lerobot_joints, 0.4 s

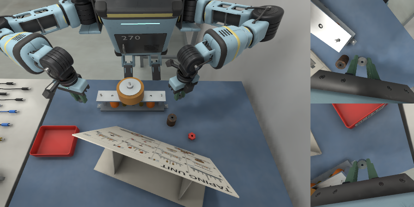R joints 122 60 -89 121 93 -93 -98, 436 -273 90, 0 -1 -100, -37 -93 1, 25. L joints 137 38 -106 115 101 -80 97, 450 155 95, 0 0 -100, -41 91 0, 25. Torso joints 389. Base. Camera 837 -9 652, -53 8 -84, 9 100 4
{"right_j1.pos": 122.1, "right_j2.pos": 59.9, "right_j3.pos": -89.4, "right_j4.pos": 120.6, "right_j5.pos": 93.5, "right_j6.pos": -92.7, "right_j7.pos": -97.7, "right_grip.pos": 23, "left_j1.pos": 137.0, "left_j2.pos": 38.5, "left_j3.pos": -106.5, "left_j4.pos": 114.7, "left_j5.pos": 101.3, "left_j6.pos": -79.9, "left_j7.pos": 97.1, "left_grip.pos": 23, "t1.pos": 389.0, "forward.pos": 0.0, "left.pos": 0.0, "turn_left.pos": 0.0}

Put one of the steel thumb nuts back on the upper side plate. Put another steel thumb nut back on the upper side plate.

{"right_j1.pos": 126.2, "right_j2.pos": 52.1, "right_j3.pos": -86.2, "right_j4.pos": 121.0, "right_j5.pos": 99.6, "right_j6.pos": -96.6, "right_j7.pos": -134.3, "right_grip.pos": 0, "left_j1.pos": 143.5, "left_j2.pos": 28.3, "left_j3.pos": -105.2, "left_j4.pos": 110.4, "left_j5.pos": 110.0, "left_j6.pos": -79.9, "left_j7.pos": 146.8, "left_grip.pos": 0, "t1.pos": 389.0, "forward.pos": 0.0, "left.pos": 0.1, "turn_left.pos": 0.0}
